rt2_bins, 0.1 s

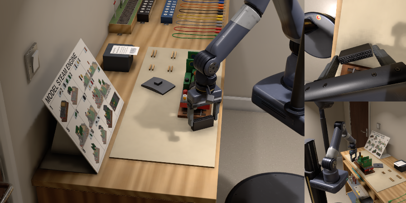R 78 469 891, 1 0 -100, 17 99 0, 86. Base. Camera -1068 1406 1904, 71 -45 -54, -54 -84 0

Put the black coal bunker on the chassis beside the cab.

0 128 128 128 128 128 128 149 128 128 128
